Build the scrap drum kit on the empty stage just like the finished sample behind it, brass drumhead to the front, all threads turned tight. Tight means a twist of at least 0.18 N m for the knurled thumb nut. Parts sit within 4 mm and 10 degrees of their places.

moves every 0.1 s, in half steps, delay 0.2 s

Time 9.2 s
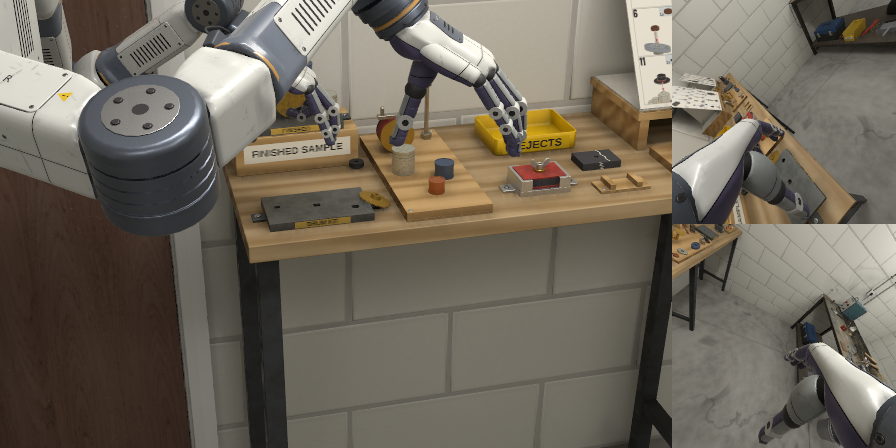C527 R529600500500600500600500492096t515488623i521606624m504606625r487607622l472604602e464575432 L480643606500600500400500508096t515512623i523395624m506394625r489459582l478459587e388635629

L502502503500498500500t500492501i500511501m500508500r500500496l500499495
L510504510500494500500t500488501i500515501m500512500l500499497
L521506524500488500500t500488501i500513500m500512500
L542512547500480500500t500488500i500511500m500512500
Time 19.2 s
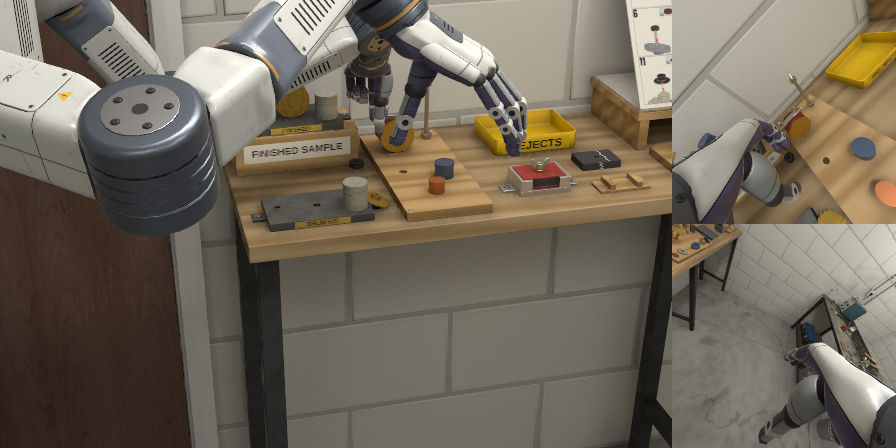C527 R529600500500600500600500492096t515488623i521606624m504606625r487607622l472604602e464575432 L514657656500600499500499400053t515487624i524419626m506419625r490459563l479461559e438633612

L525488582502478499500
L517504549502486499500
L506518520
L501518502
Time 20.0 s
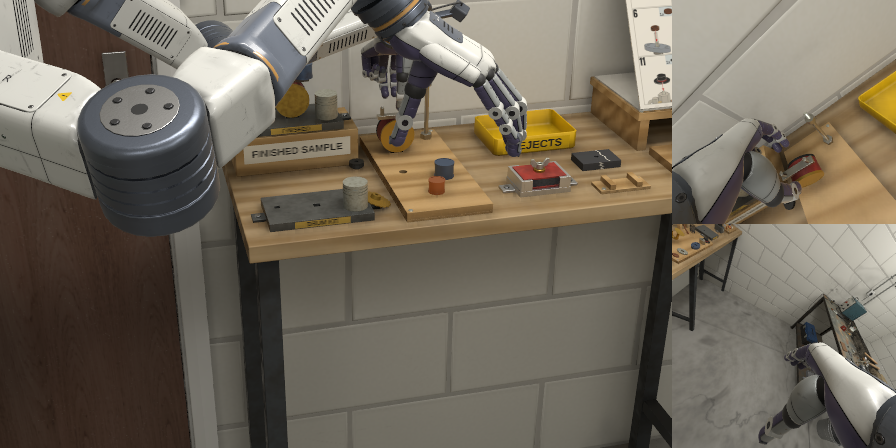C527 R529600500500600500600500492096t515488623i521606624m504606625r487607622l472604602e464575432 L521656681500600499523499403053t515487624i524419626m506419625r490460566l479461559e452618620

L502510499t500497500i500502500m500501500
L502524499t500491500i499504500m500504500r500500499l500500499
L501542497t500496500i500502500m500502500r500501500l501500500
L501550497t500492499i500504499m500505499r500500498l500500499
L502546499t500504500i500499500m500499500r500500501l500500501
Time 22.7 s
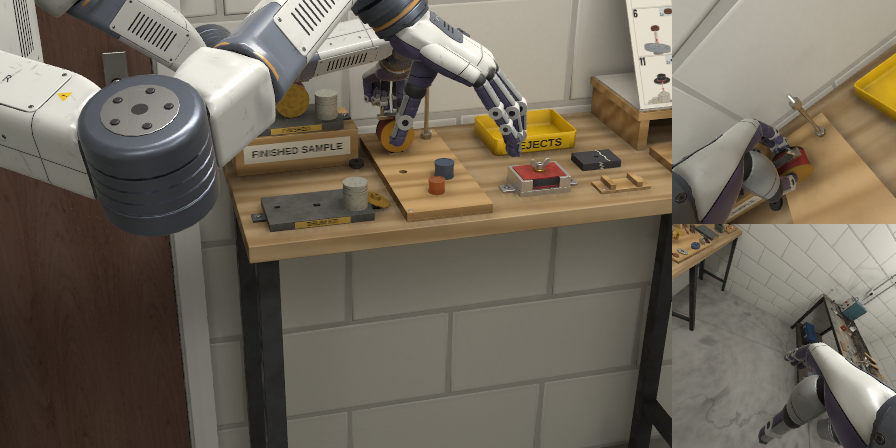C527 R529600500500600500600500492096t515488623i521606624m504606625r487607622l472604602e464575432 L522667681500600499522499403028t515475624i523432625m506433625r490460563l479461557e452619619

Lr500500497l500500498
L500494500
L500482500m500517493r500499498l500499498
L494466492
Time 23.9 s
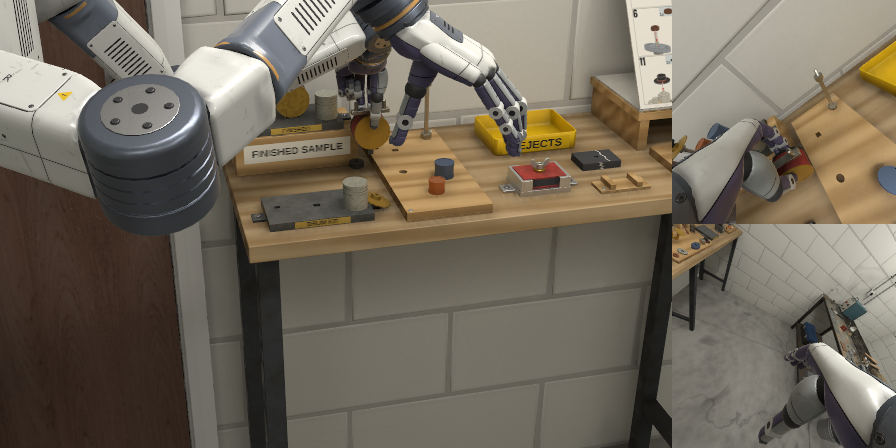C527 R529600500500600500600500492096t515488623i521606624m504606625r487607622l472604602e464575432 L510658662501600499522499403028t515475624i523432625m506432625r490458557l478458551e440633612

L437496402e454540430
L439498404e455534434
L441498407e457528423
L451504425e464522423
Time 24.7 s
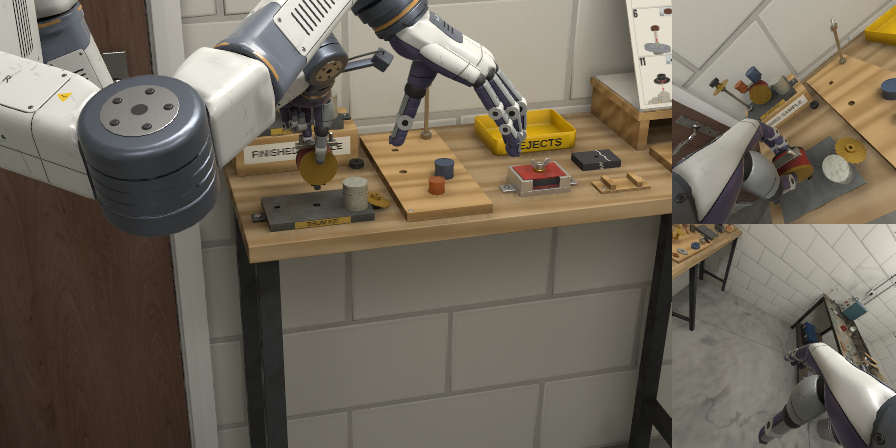C527 R529600500500600500600500492096t515488623i521606624m504606625r487607622l472604602e464575432 L488659628501600500522500402028t515475624i523432625m506432625r490458556l478458551e421647587

hold
L499502498
hold
hold
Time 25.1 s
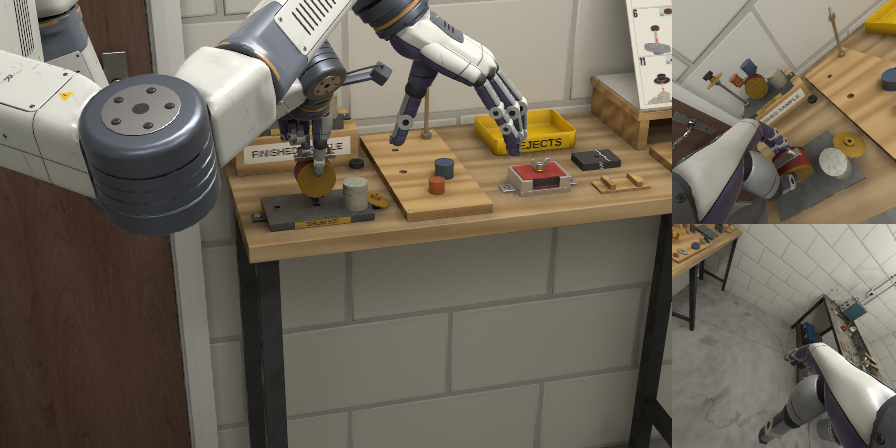C527 R529600500500600500600500492096t515488623i521606624m504606625r487607622l472604602e464575432 L488663627500600500522500403028t515475624i523432625m506432625r490458556l478458551e418648585

L503502501
L503504501
L502506499
L500506500
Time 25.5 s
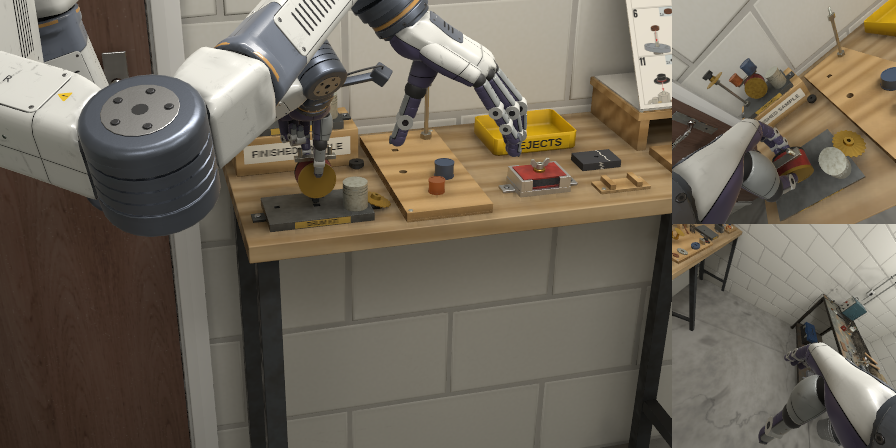C527 R529600500500600500600500492096t515488623i521606624m504606625r487607622l472604602e464575432 L488663627500600500522500402028t515475624i523432625m506432625r490458556l478458551e418648585

L500508500
L500508500
L500506500
hold
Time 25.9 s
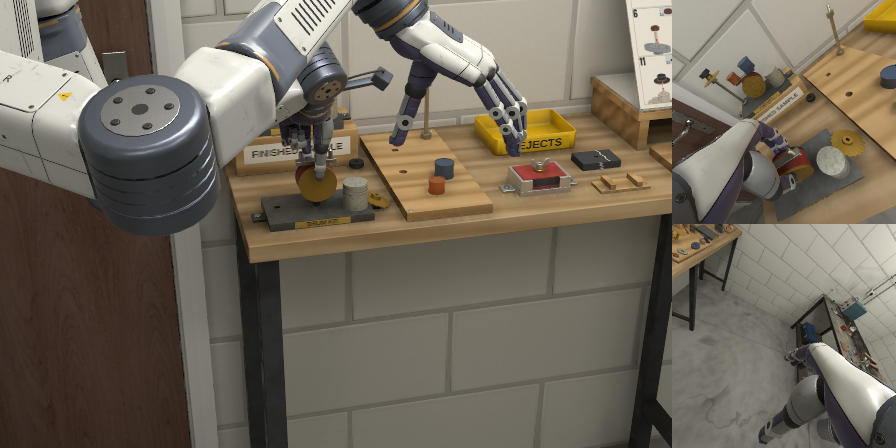C527 R529600500500600500600500492096t515488623i521606624m504606625r487607622l472604602e464575432 L488665627500600500522500402028t515475624i523432625m506432625r490458556l478458551e418648585

hold
L499498498
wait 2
L500504500
L500508500
L500510500
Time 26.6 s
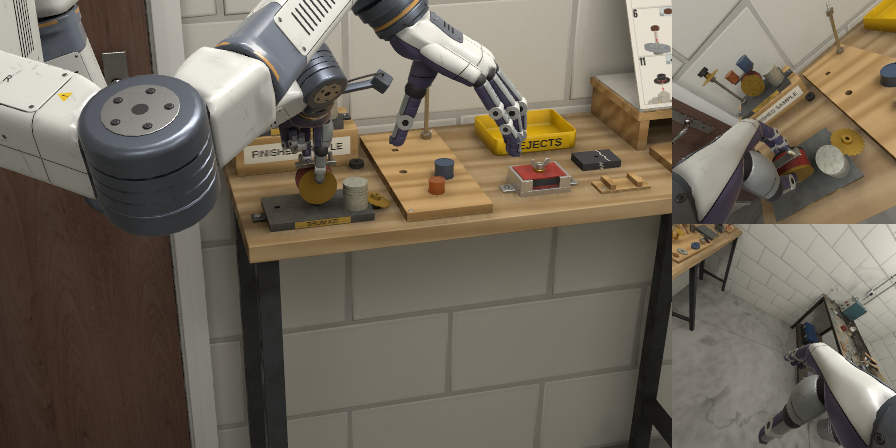C527 R529600500500600500600500492096t515488623i521606624m504606625r487607622l472604602e464575432 L488666627500600500522500403028t515475624i523432625m506432625r490458556l478458551e418648585

L500510500
hold
hold
hold
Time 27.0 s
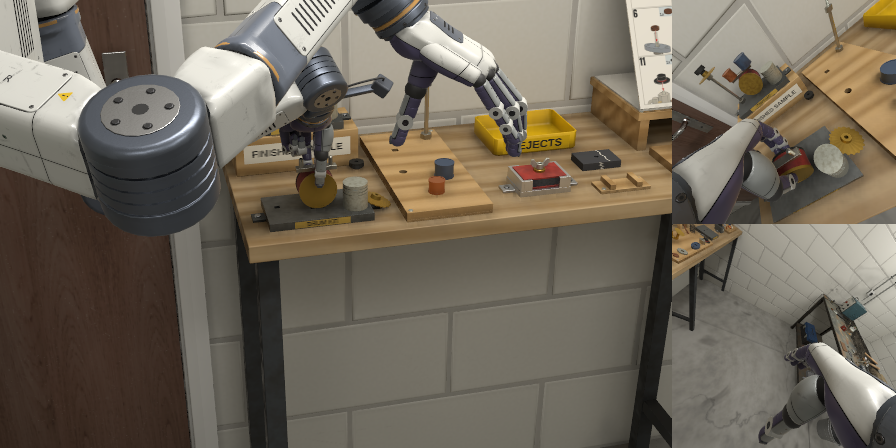C527 R529600500500600500600500492096t515488623i521606624m504606625r487607622l472604602e464575432 L488668627500600500522500403028t515475624i523432625m506432625r490458556l478458551e417648584

hold
Lt501482495i499509497m499509497
L500498500t501500500i500500501m500501500
L500490500t500502500i500498500m500498500
L503476501500502500500t500504500i500496500m500496500
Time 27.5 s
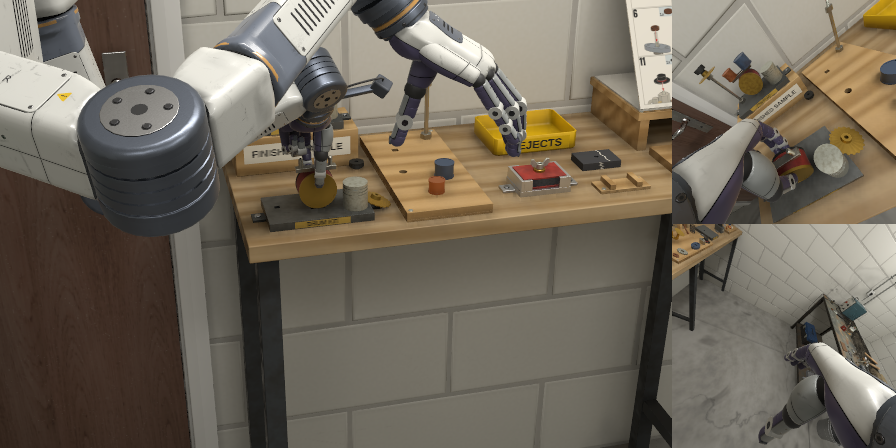C527 R529600500500600500600500492096t515488623i521606624m504606625r487607622l472604602e464575432 L488668627500600500522500403028t515475624i523432625m506432625r490458556l478458551e417648584

L511456502500508500500t500509499i500490499m500490499r500501502l500501501
L521444502500516500500t500509500m500491500r500503503l500501504
L533460506500526500500t500505500i500495500m500495500r500501506l500501503
L546484510500534500500r500501504l501501505
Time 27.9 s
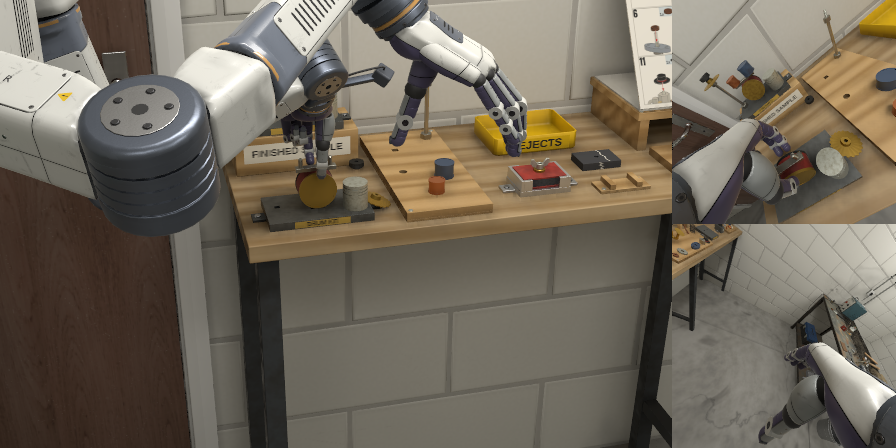C527 R529600500500600500600500492096t515488623i521606624m504606625r487607622l472604602e464575432 L489662627500600500519500402042t515482624i523425625m506425625r490458557l478459552e419647585

L552502513500540500500t500499500i501501500r500500503l500500503
L554504511500542500500r500500502l500500503e507494534
L553504510502542499500r500500502l500500502e506494537
L553504510502540499500r500500502e508492536
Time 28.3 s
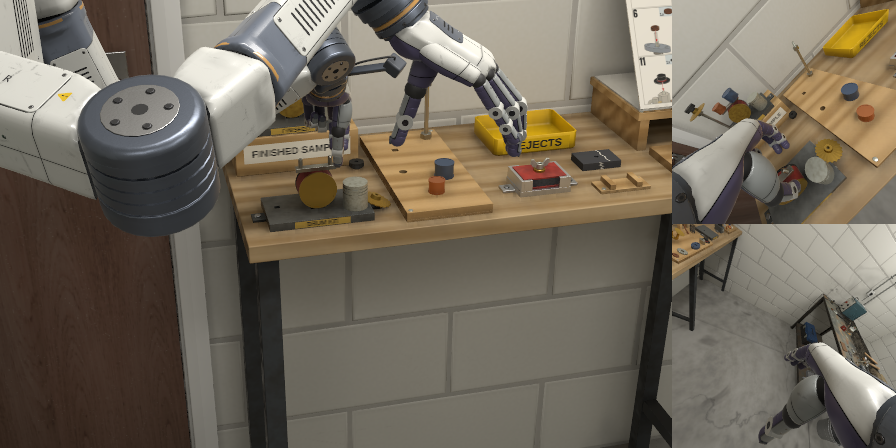C527 R529600500500600500600500492096t515488623i521606624m504606625r487607622l472604602e464575432 L498659629500600500495500400048t515485624i524422625m506422625r490460562l478460557e423646590

L553504510499540498500r500500502e508490543
L552504513499540498500r500500502l501501501e507488546
L551504511499540498500
L551504511501540497500
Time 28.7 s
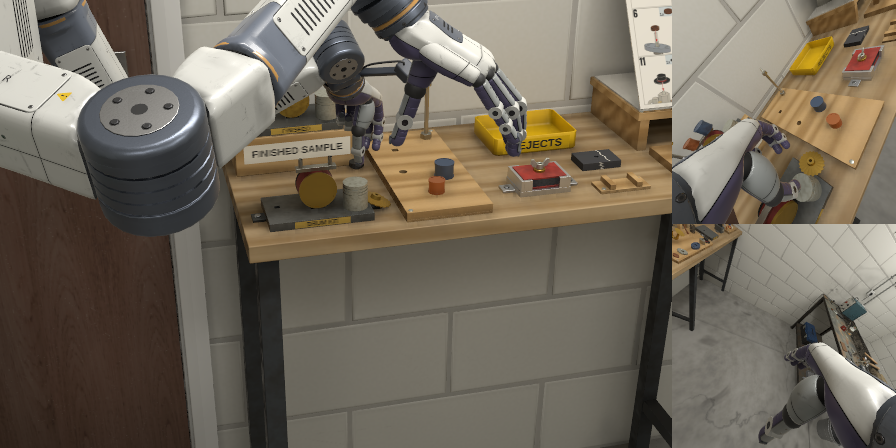C527 R529600500500600500600500492096t515488623i521606624m504606625r487607622l472604602e464575432 L509659631500600500468500405047t515485624i524423625m506422625r490460565l478460558e424644597

L551504511501540497500
L551504511500540500500
L553504510500540500500
L554504511499540498500
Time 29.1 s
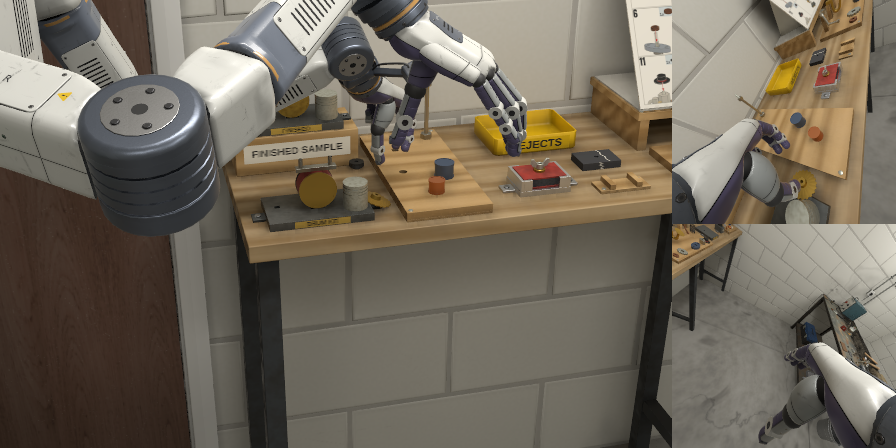C527 R529600500500600500600500492096t515488623i521606624m504606625r487607622l472604602e464575432 L519660633500600500443500418047t515485624i524423625m506422625r490460566l479461559e427642605

L554504511499540498500
L551504511501540497500
L547506509501538497500
L542508508499534498500
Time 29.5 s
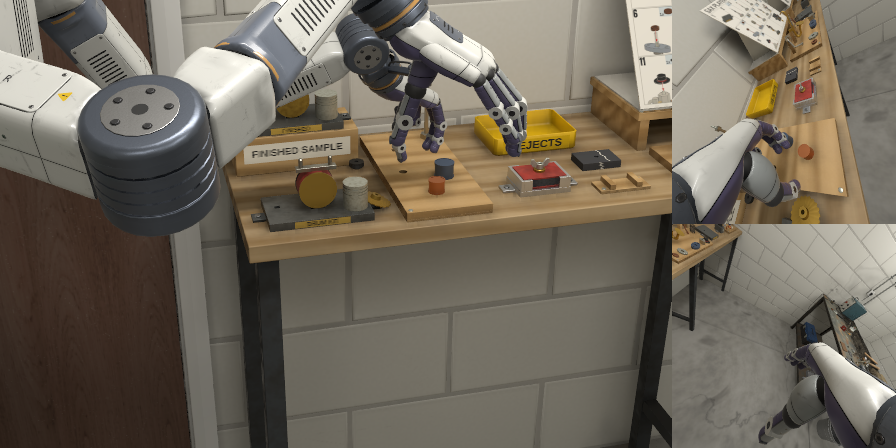C527 R529600500500600500600500492096t515488623i521606624m504606625r487607622l472604602e464575432 L528661635500600500425500434047t515485624i524423625m506422625r490460566l479461559e431638611

L529516507500522500500
L512524504
L503520501
hold
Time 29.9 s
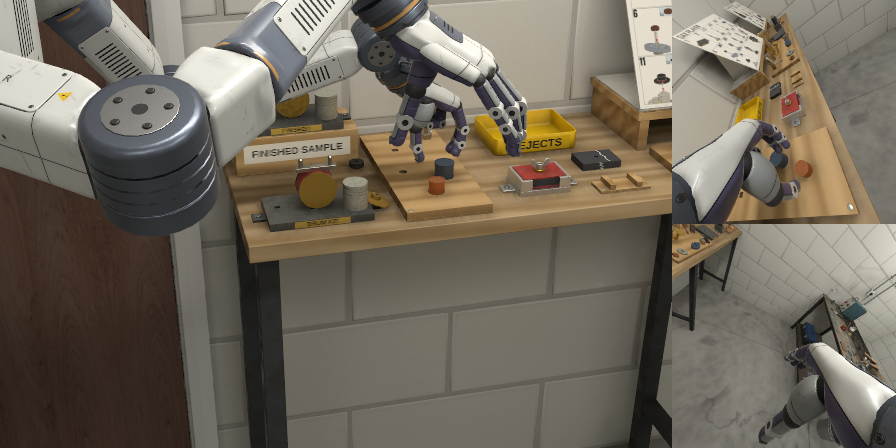C527 R529600500500600500600500492096t515488623i521606624m504606625r487607622l472604602e464575432 L537664637500600500412500453047t515485624i524423625m506422625r490460566l479461559e435634615

hold
hold
hold
L499510498t500497500i500501500m500501500
L499524498t501490499i499504499m500504499r500500499l500500499
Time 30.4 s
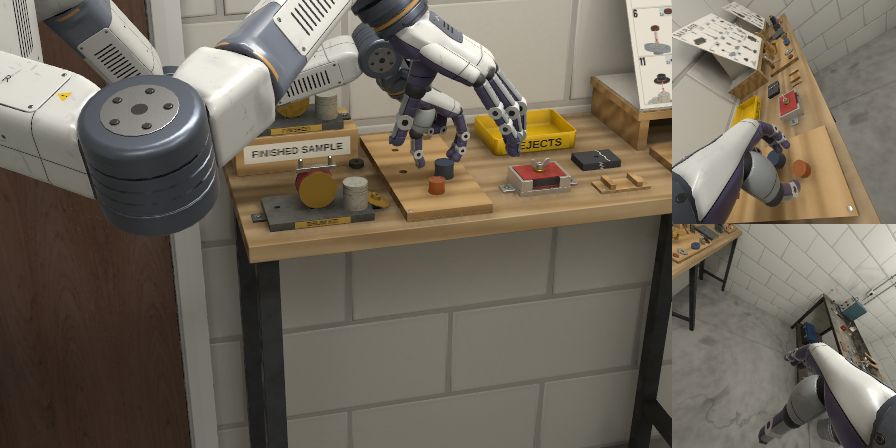C527 R529600500500600500600500492096t515488623i521606624m504606625r487607622l472604602e464575432 L537665637500600500412500453047t515485624i524423625m506422625r490460566l479461559e435634615

L499542498500502500500t500496500i500502500m500502500r500500501l500500501
L501550497t501490499i499505500m500505499r500499498l500500499
L501546497t500503501i500499501m500500501r500500501l500500501
L500532500
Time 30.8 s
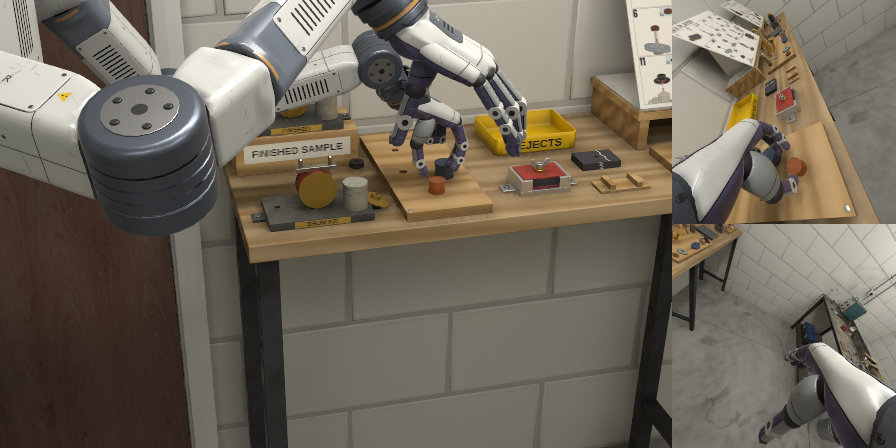C527 R529600500500600500600500492096t515488623i521606624m504606625r487607622l472604602e464575432 L537671637500600500412500453039t515479624i524425625m506425625r490460566l479461559e434635614

L498516501
Lm500499500
hold
L500500500
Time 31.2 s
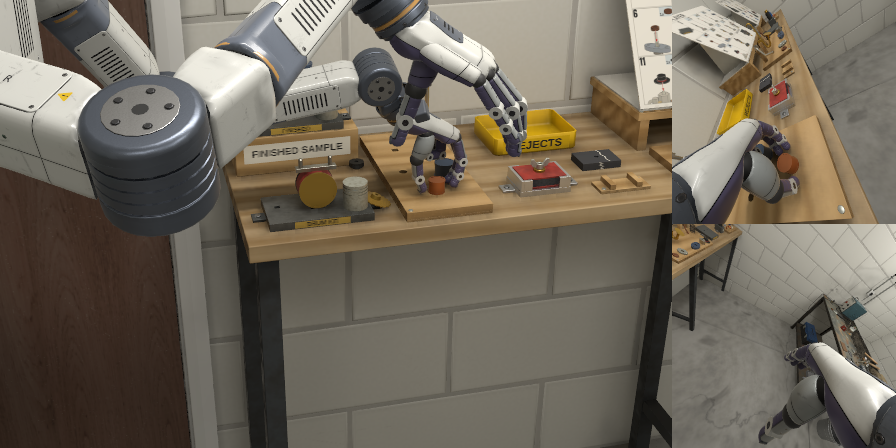C527 R529600500500600500600500492096t515488623i521606624m504606625r487607622l472604602e464575432 L537676636500600500411500454041t515481624i523425626m506425626r490460566l479461560e433636613

hold
Lt500495500i500506500m500505500
hold
Lt500495500i500506500m500505500
Lt500495500i500506500m500505500
Li500506500m500505500
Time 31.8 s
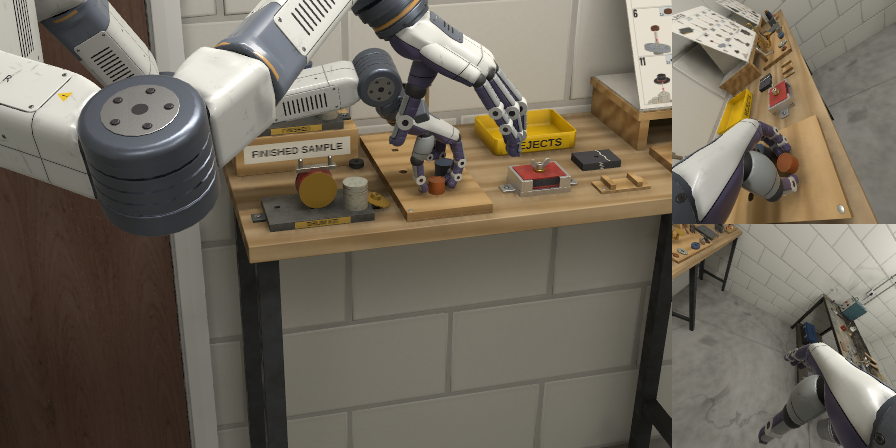C527 R529600500500600500600500492096t515488623i521606624m504606625r487607622l472604602e464575432 L537676636500600500411500453033t515477624i523430626m506429625r490460566l479461560e433636613

Lt500496500i500506500m500505500
Lt499495500i500507500m500505500
Lt499500500i500501500m500505500
Lt500498499i500503499m500501499
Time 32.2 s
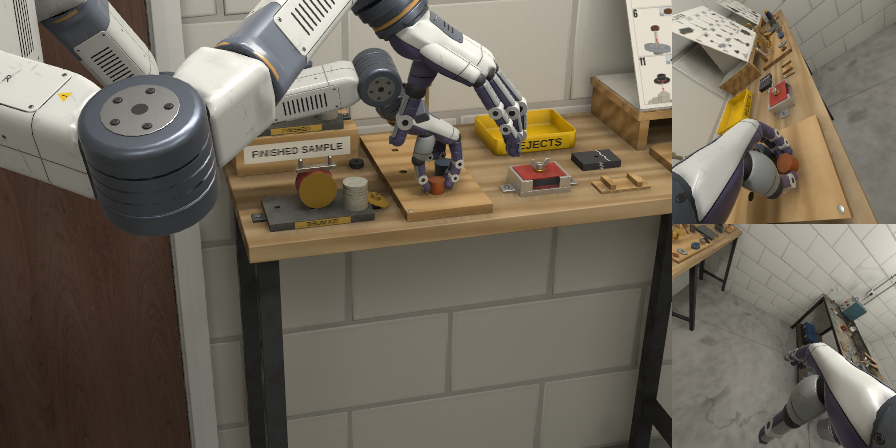C527 R529600500500600500600500492096t515488623i521606624m504606625r487607622l472604602e464575432 L537676636501600500411501454024t515473625i524435626m506434625r490460566l479461560e433636613

Lt501491498i499505498m500503498r500500499l500500499
Lt502484496i499508498m500505498r500500497l501500497
Lt502486496m500505498
Lr500500497
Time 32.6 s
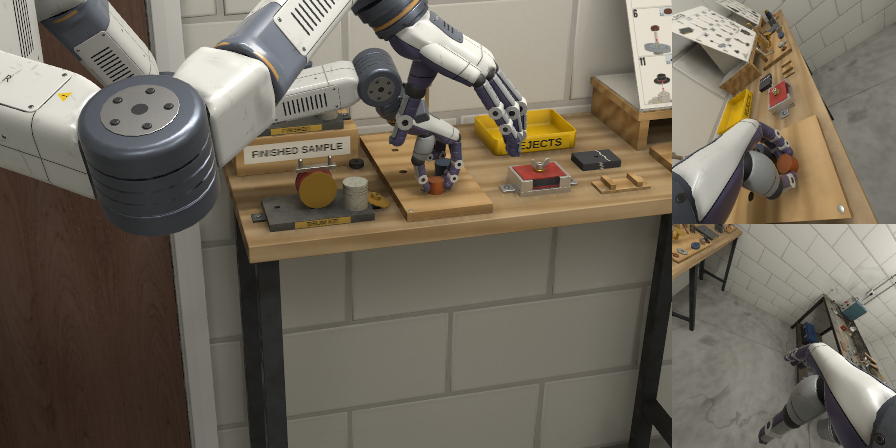C527 R529600500500600500600500492096t515488623i521606624m504606625r487607622l472604602e464575432 L537676636500600500411500453022t515473625i524437626m506436625r490460566l479461559e433636613

Li499508498m500506498r500500497l501500497
Lt501488497
Lr500500497
Lr500500497l500500498
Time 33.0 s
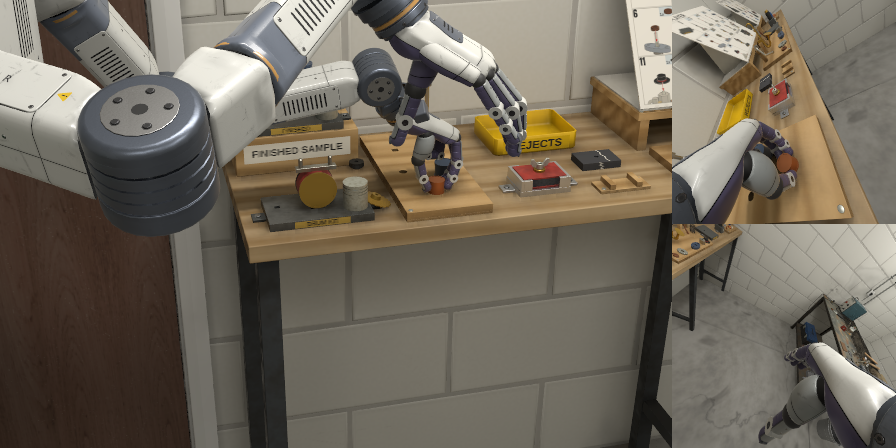C527 R529600500500600500600500492096t515488623i521606624m504606625r487607622l472604602e464575432 L537676636501600500411501453020t516472624i524437626m506436625r490460562l479461556e433636613

L500498500
L500486500
L497472499500498500500t501487497m500505498r500499498l500499498
L483450497500492500500
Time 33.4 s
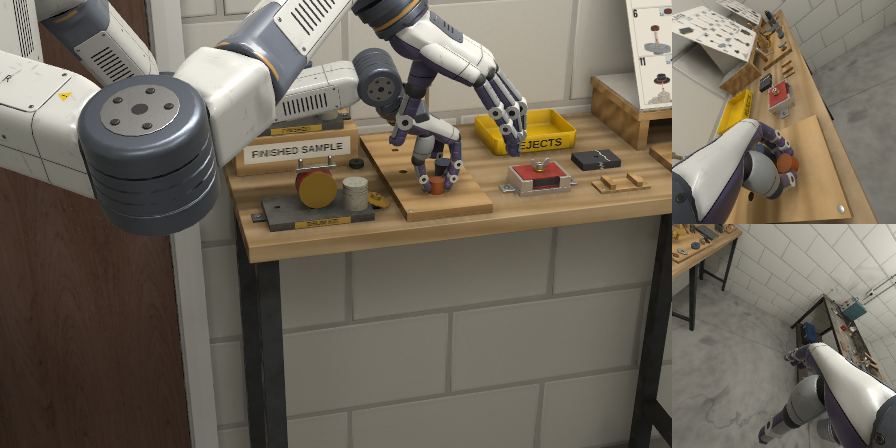C527 R529600500500600500600500492096t515488623i521606624m504606625r487607622l472604602e464575432 L537676636500600500411500453020t516472624i525437626m506436625r491460559l479461553e433636613

L461438493500482500500
L435440487500472500500t501485496i498508497m500506498r499499499l500499499
L414456481500464500500t501484496i498509497
L403464479498460501500t502482495i498510497m499508497r499499499
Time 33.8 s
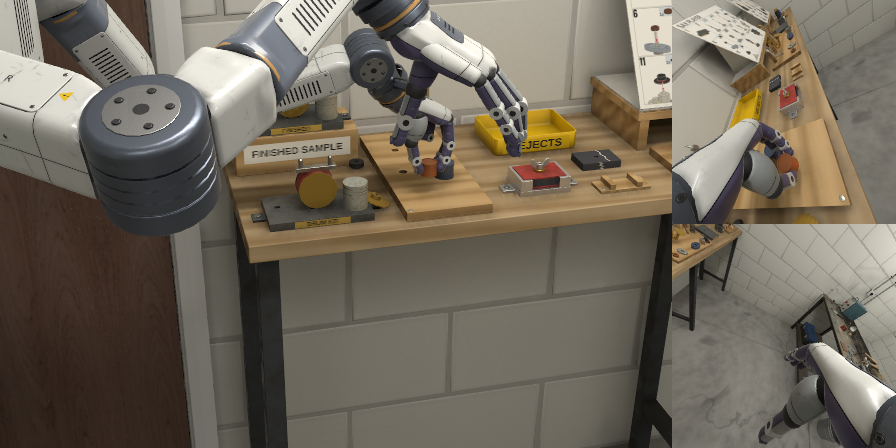C527 R529600500500600500600500492096t515488623i521606624m504606625r487607622l472604602e464575432 L532666636501600500416501446020t516472624i525437626m506436625r491460557l479460552e431637613

L402466480499458503500i498510497r500498499l500499499
L404468481499458503500
L403468479499458503500e457520473
L402468480499458503500
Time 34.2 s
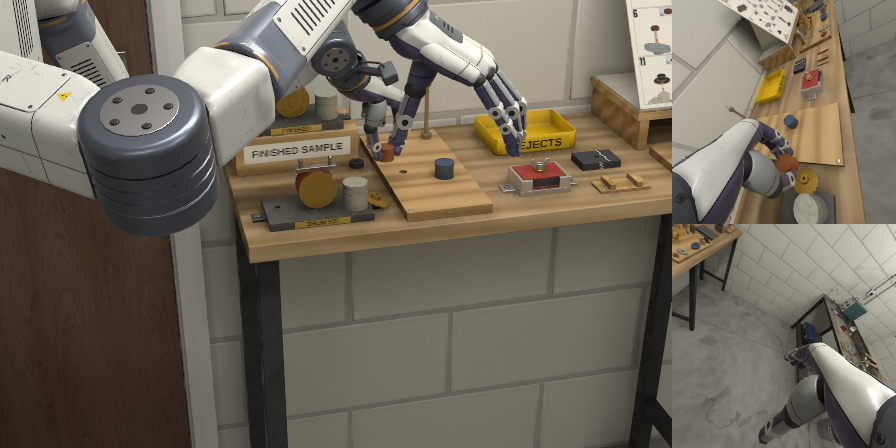C527 R529600500500600500600500492096t515488623i521606624m504606625r487607622l472604602e464575432 L513659632501600500433501426020t516472624i524437626m506436625r490458556l478459551e421643608

L402466480499458503500
L404466481499458503500
L411470481499462503500
L432488486499470503500
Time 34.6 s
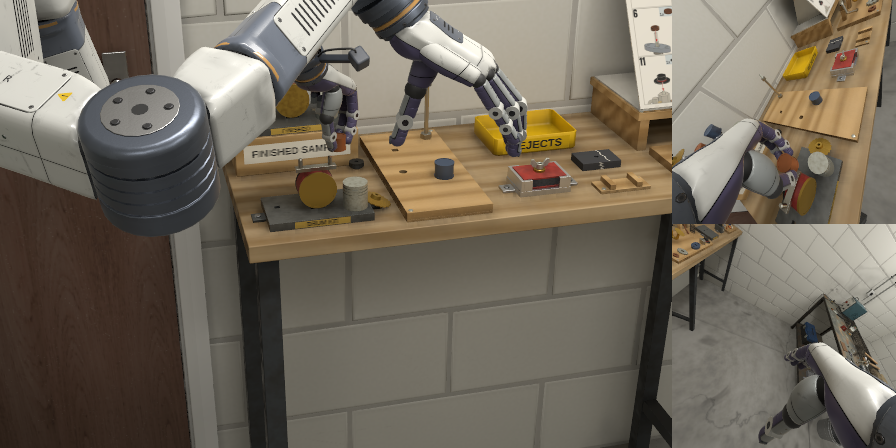C527 R529600500500600500600500492096t515488623i521606624m504606625r487607622l472604602e464575432 L494652628501600500456500410020t516472624i524437626m506437625r490457556l478458550e413646602

L455508492499480503500
L481524496
L493528497
L499520498
